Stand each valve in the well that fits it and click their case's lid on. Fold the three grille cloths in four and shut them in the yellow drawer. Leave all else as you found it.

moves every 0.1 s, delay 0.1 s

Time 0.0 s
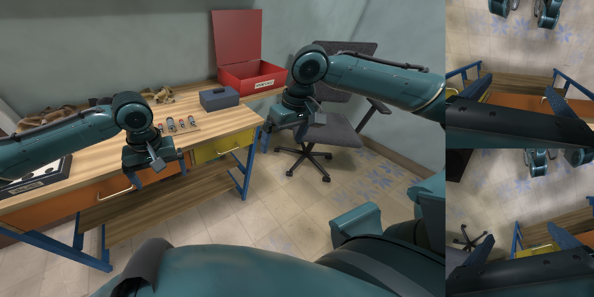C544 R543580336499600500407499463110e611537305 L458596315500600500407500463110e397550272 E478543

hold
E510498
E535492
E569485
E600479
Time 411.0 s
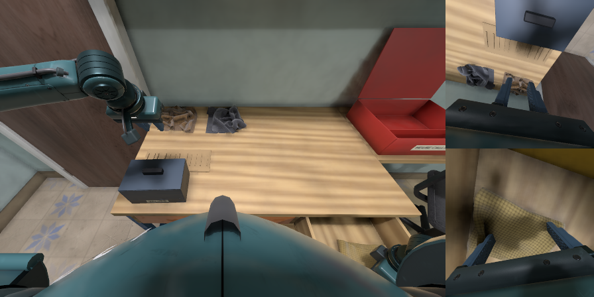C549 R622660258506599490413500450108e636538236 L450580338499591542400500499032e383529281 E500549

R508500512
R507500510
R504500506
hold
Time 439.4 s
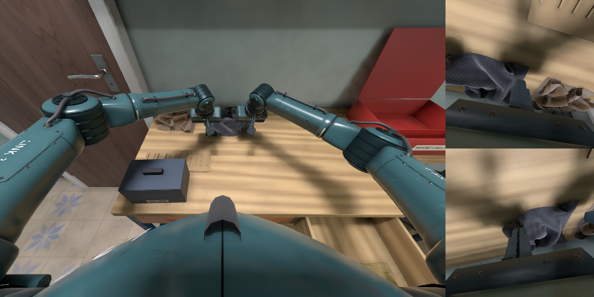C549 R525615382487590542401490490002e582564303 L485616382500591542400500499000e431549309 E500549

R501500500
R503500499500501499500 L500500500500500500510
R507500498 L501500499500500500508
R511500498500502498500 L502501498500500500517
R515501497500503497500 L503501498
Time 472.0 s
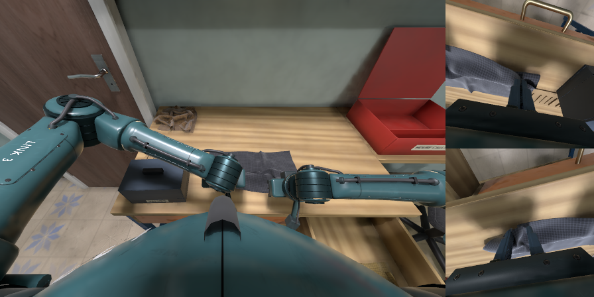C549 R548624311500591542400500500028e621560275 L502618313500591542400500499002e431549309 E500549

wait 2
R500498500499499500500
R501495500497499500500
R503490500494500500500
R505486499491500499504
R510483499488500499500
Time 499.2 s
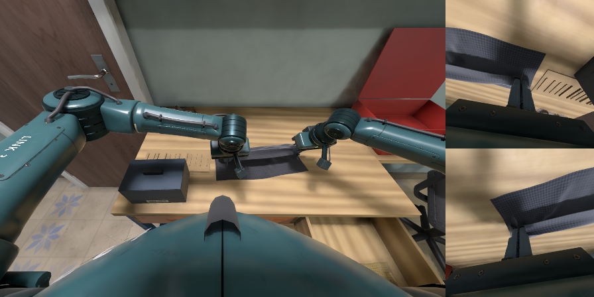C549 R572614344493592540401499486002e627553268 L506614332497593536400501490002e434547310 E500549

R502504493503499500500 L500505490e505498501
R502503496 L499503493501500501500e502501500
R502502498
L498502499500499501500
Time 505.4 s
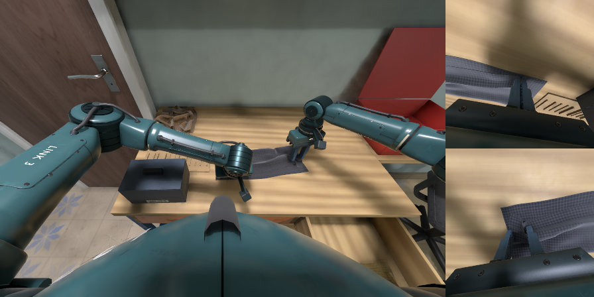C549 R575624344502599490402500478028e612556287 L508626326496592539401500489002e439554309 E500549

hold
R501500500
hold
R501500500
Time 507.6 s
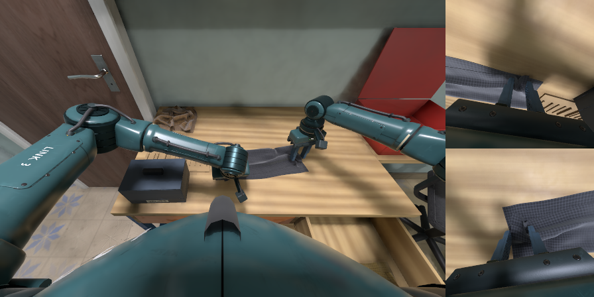C549 R576624344502600490402500478036e613556287 L506627326496592539401500489029e436554309 E500549

L497500499500500500504
L497500499
hold
L499500500
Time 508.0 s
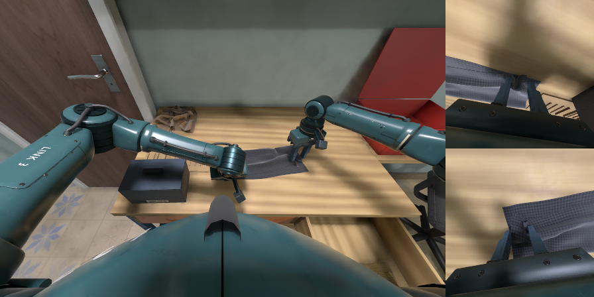C549 R576624344502600490402500478036e613556287 L504627326496592539401500489034e435554309 E500549

L499500500
hold
hold
L501498500500500500495
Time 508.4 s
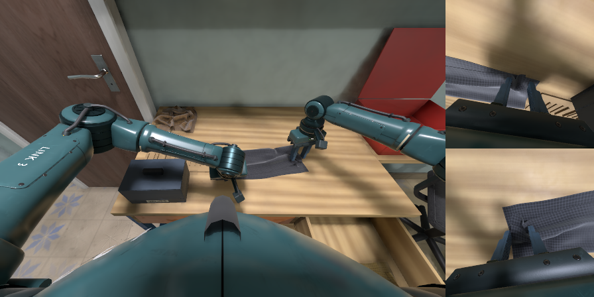C549 R576624344502600490402500478036e613556287 L504627326496592539401500489034e435554309 E500549

L503496500500500500486
L505497500e505497501
L505499501500500500490e506498501
L505501501e505499501
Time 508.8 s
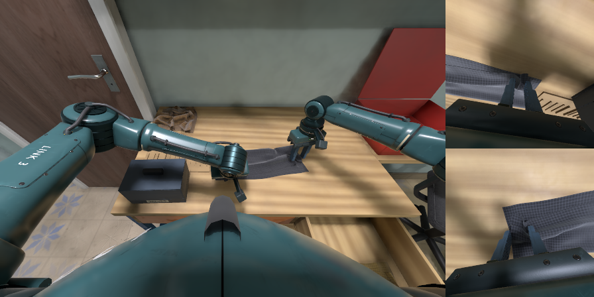C549 R576624344502600490402500478036e613556287 L506626326496592539401500489013e436553309 E500549

L504503500
L502505500
L500505500
L500503500
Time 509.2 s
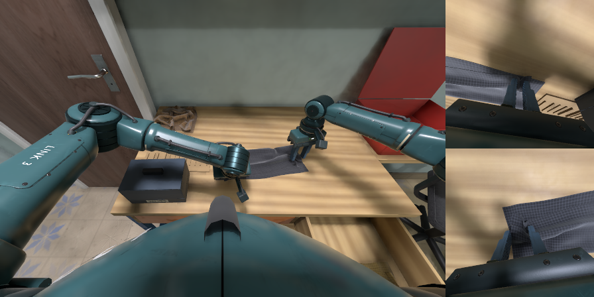C549 R576623344502600490402500478036e613556287 L507628326496592539401500489013e437554309 E500549

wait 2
L499502500500500500503
L498502500500500500507
L497502500
L497502500500500500504
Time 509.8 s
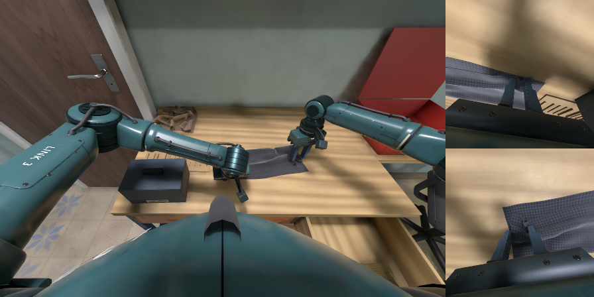C549 R576623344502600490402500478036e613556287 L506628326496592539401500489020e437554309 E500549

L497502500
L497502500500500500504
L497502500
L497502500500500500503
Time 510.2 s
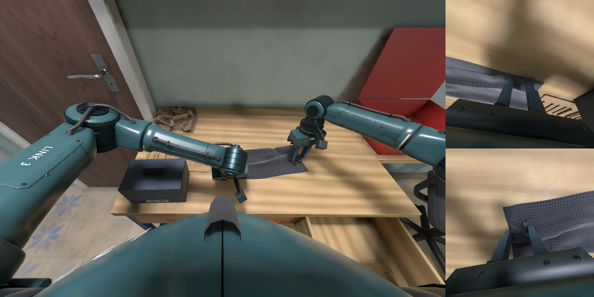C549 R576623344502600490402500478036e613556287 L505628326496592539401500490028e436554309 E500549

L497502500
L497502499499500501504
L497502499
L497502500500500500504
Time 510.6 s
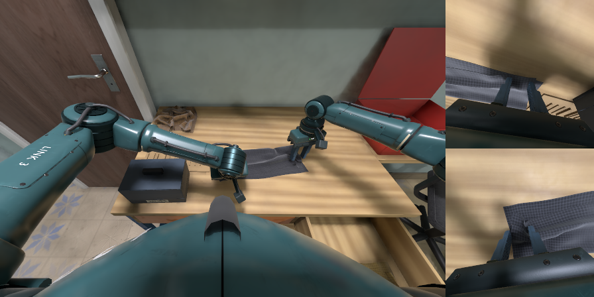C549 R576623344502600490402500478036e613556287 L505628326496592539401500490034e435554309 E500549

L497502500
L497502500
hold
hold
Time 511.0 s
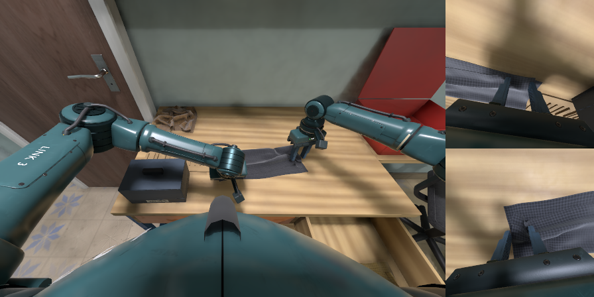C549 R576623344502600490402500478036e613556287 L504628326496592539401500490038e434554309 E500549

hold
R499500500505502501497
R498499499511505502500
R498498497514507503496
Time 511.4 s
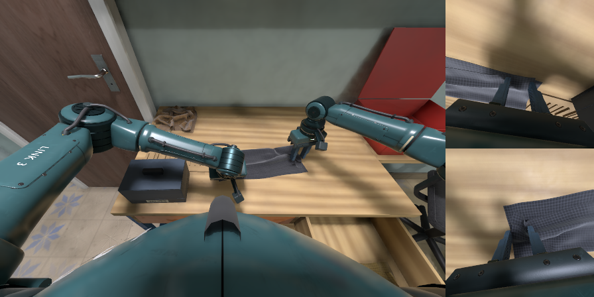C549 R575623344501600498402500481033e616556284 L504628326496592539401500490038e434554309 E500549

R497498497515507503491
R497500498515507502500
R497501498514507502495
R497503498513507502500
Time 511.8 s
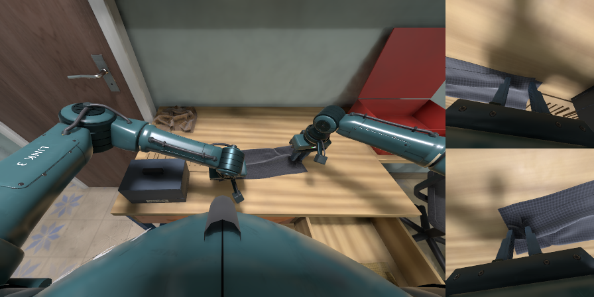C549 R574623343499598520400500492019e622556275 L504628326496592539401500490038e434554309 E500549

R497503498513507501500
R498504499509505501500
R499506499505502500500
R500507500
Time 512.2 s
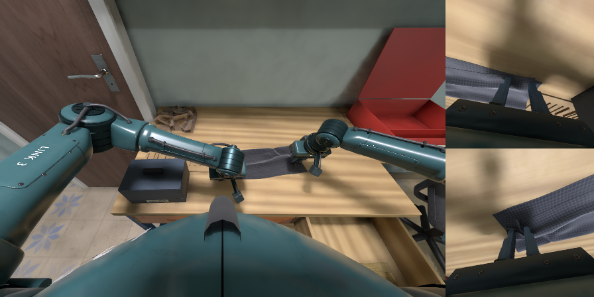C549 R574625343500594534400500499019e624557271 L504628326496592539401500490038e434554309 E500549

R500508500500500500497
R500507500500500500508
R500506500
R500504500e500498501
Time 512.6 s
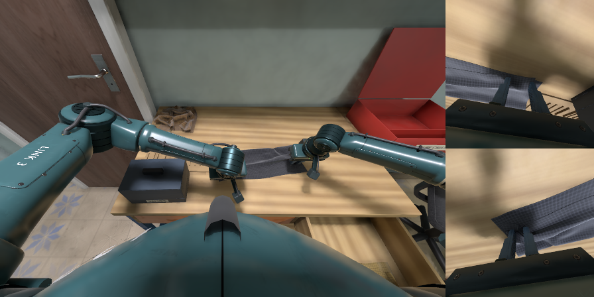C549 R573627343500594535400500499017e624558271 L504628326496592539401500490038e434554309 E500549

hold
hold
R500503500
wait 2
R501503500499500501504
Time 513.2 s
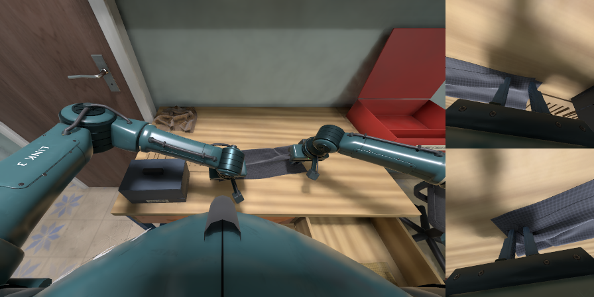C549 R573627343500594535400501499017e624557272 L504628326496592539401500490038e434554309 E500549

R502503500499500501508
R503503500
R504503500500500500504
R504503500
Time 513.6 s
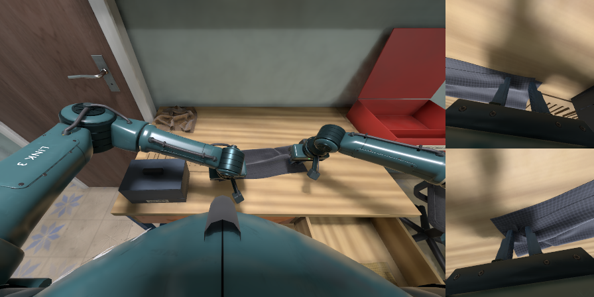C549 R574627343499594535400500499028e624557271 L504628326496592539401500490038e435554309 E500549

R504503499500500500504
R504503499
R504503500499501500505
R505504500
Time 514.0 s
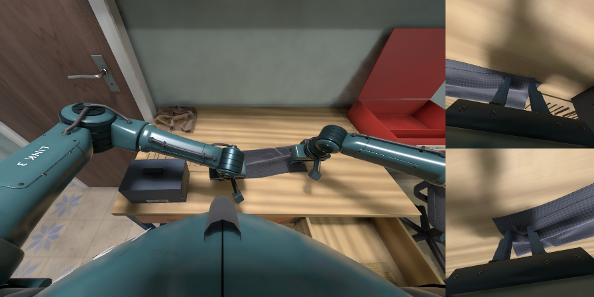C549 R575627343499594535400499499036e625557271 L504628326496592539401500490038e435554309 E500549

R505504500499500500504
R505503499
R505503499
hold
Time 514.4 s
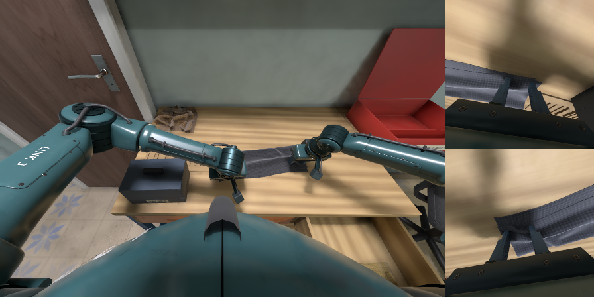C549 R576627343499594535400499499039e625557270 L504628326496592539401500490038e435554309 E500549

hold
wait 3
R503500500
R503495500
R501488500499499499500
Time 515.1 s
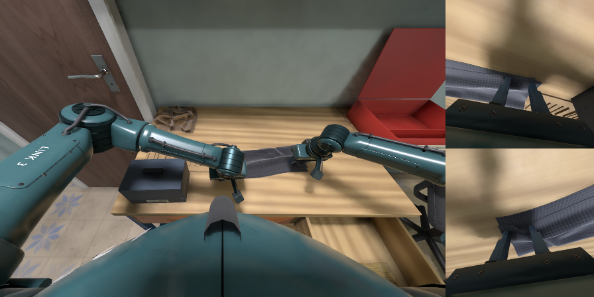C549 R576626343499594534400500499040e625556270 L504628326496592539401500490038e435554309 E500549

R499484501499497499503
R499487502497491498500
R500493502496486497500
R500497502495483496500
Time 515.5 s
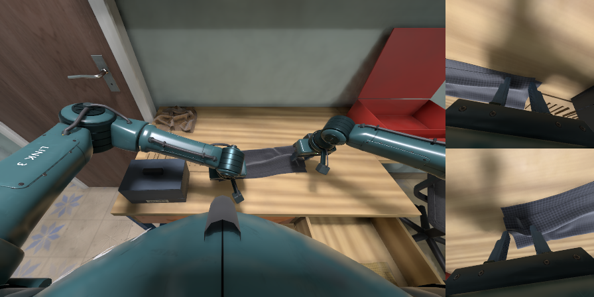C549 R576621343498595530401502487043e625554271 L504628326496592539401500490038e434554309 E500549

R500498502494482496504
R499498502494482496500
R500498502494482495500
R500498502494482495500
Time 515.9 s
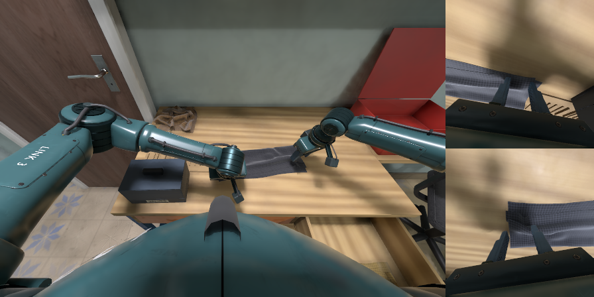C549 R576620344497598521409506460047e623553274 L504628326496592539401500490038e434554309 E500549

R500498503495483496505
R499498503495482497500
R500499502496482497500e495495509
R500500503497482498500
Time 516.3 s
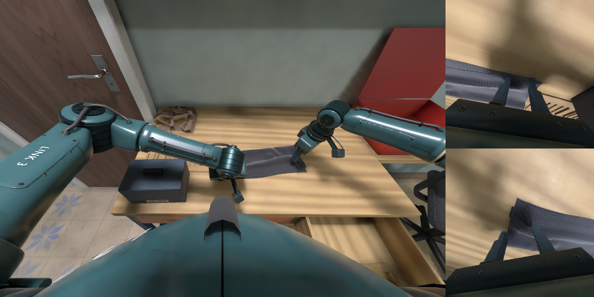C549 R576620345498599513423507437052e621552278 L504628326496592539401500490038e434554309 E500549

R500500503497481498504
R500500503497481498500
R499500503497481498500
R500500503497482498500
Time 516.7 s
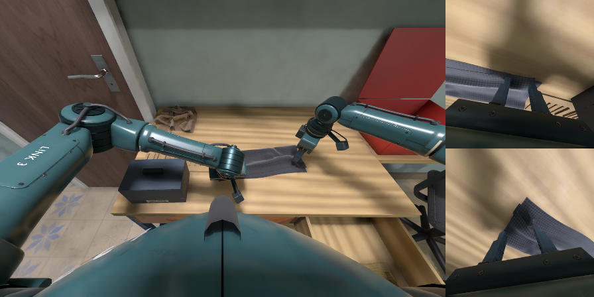C549 R576619346498600508444505417056e619552281 L504628326496592539401500490038e434554309 E500549

R500500502496482498504
R500500503497481498500
R500501503497481498500
R500501503497481498500
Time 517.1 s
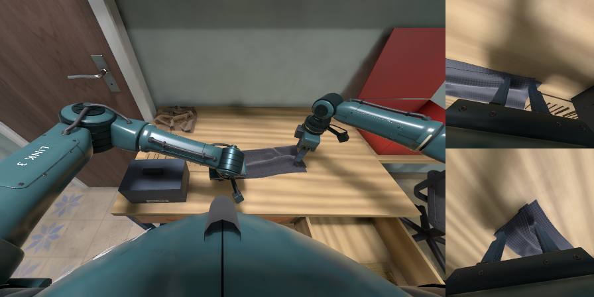C549 R576619347499600502470502405060e616552284 L504628326496592539401500490038e434554309 E500549

R500501503498481499500
R500502501499482499500
R500504500499482500503
R500504500500481500500
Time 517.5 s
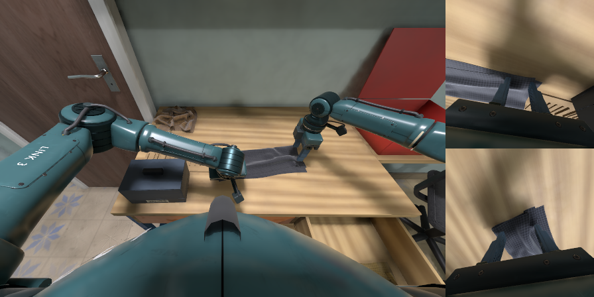C549 R576620348500600500498500400061e615552285 L504628326496592539401500490038e434554309 E500549

R500504501500482500500
R500504500500486500500
R500503500500490500500
hold
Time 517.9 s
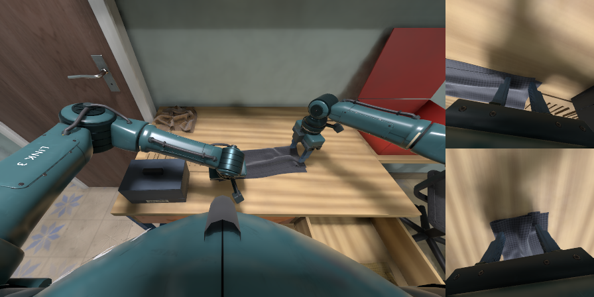C549 R576622348500600500519500402063e615553286 L504628326496592539401500490038e434554309 E500549

hold
R500500500500500500500
Re500496501
hold
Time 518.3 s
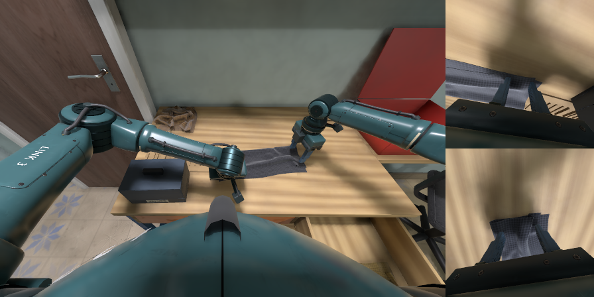C549 R576622348500600500521500402063e615552286 L504628326496592539401500490038e434554309 E500549

hold
R500503500
R500505499
R500506498
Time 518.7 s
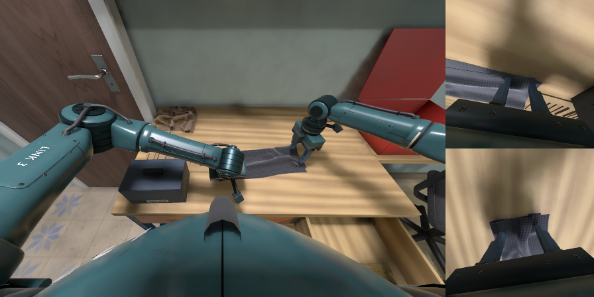C549 R576623347500600500521500402063e615553286 L504628326496592539401500490038e434554309 E500549

R501507497
R501507498
R500507499
R499507500
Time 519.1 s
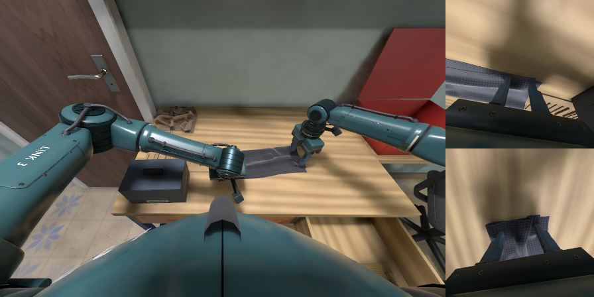C549 R576626347500600500521500402063e615554285 L504628326496592539401500490038e434554309 E500549

R500508500
R500507500
R500506500500500500497
R500503500500500500509
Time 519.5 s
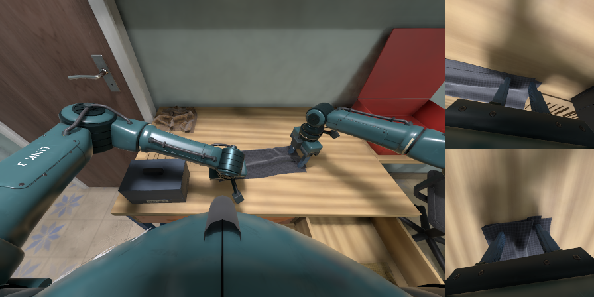C549 R576629347500600500521500402062e614555285 L504628326496592539401500490038e434554309 E500549

hold
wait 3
R500503499500500500504
R500503498500500500508
R501503497
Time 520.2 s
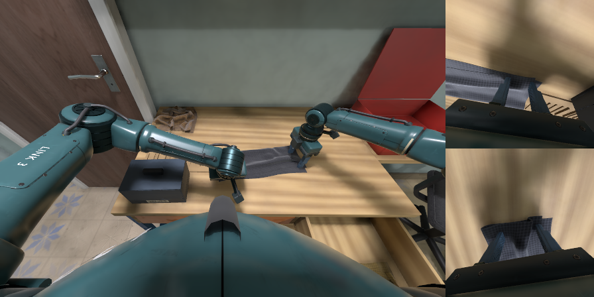C549 R576629347500600500521500402069e614555285 L504628326496592539401500490038e435554309 E500549

R501503497499500500505
R501503497
R501503497500500500504
R501503496
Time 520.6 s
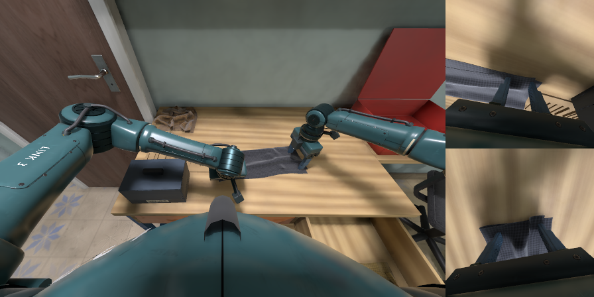C549 R576629346500600500521500402078e615555285 L504628326496592539401500490038e435554309 E500549

R501503496500500500504
R501503497
R501503497499500500505
R501503496
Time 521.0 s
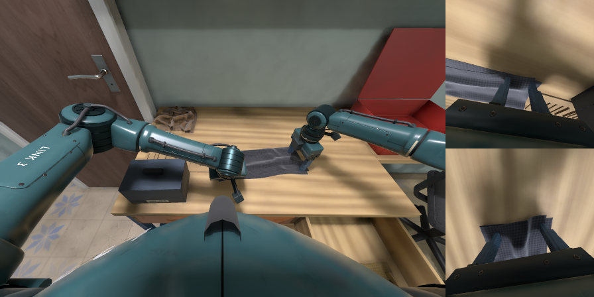C549 R576629345500600500520500402086e616555284 L504628326496592539401500490038e435554309 E500549

R501503496500500500504
hold
R501503497
hold
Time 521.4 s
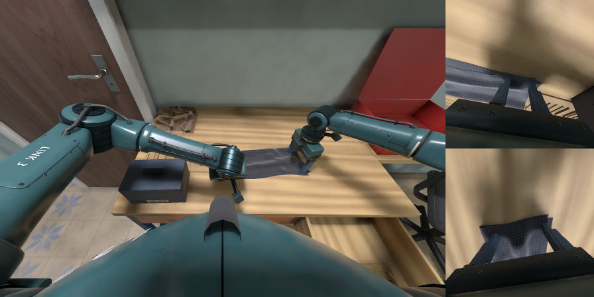C549 R576629344500600500520500402089e616555283 L504628326496592539401500490038e435554309 E500549

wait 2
R501501499 L499500500
R501498499 L499498500
R500492499 L500492500
R499485500500501500497 L500485500
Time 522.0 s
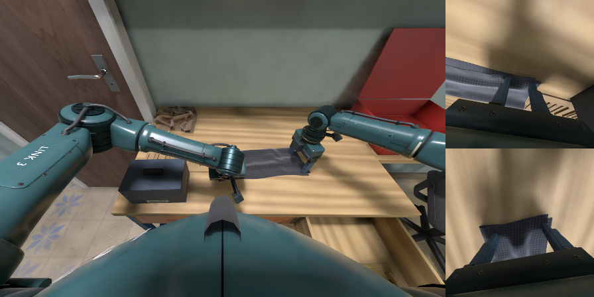C549 R577628343500600500520500402090e617554283 L503627326496592539401500490038e434553309 E500549

R498480500500504500500 L499479499
R496479500500507500500 L499475498
R493481499500511500500 L497472498500501500500e495481502
R490485499500514500494 L495472498
